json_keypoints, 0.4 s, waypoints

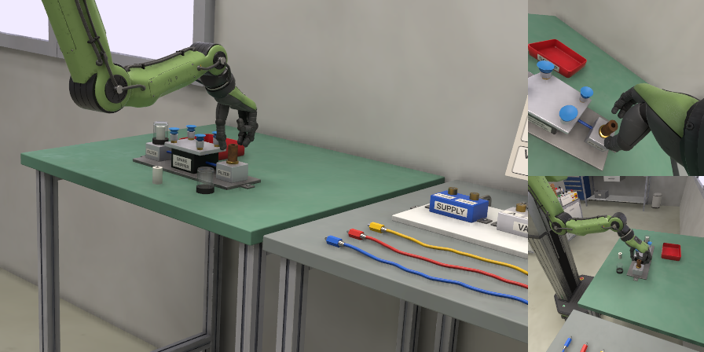R 582 -171 935, 1 2 -100, 100 -7 1, 46, tips 15 16 125, 24 78 125, 6 77 125, -10 40 66. Base. Camera -865 -1447 1354, 75 61 -25, 64 -77 4
{"arm": {"points": [580.6, -172.5, 1055.1, 548.5, -168.2, 934.9, 614.7, -172.8, 935.4], "thumb": [14.7, 15.9, 124.6], "index": [24.2, 77.6, 125.2], "middle": [6.4, 77.0, 125.2], "ring": [-9.9, 40.4, 66.1]}, "base": [0.0, 0.0, 0.000]}

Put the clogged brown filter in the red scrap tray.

{"arm": {"points": [581.0, -170.2, 1039.4, 548.4, -168.4, 919.3, 614.6, -171.3, 919.6], "thumb": [14.6, 16.0, 124.6], "index": [24.2, 78.0, 125.1], "middle": [6.4, 76.9, 125.1], "ring": [-9.9, 40.4, 65.7]}, "base": [0.1, 0.0, 0.000]}
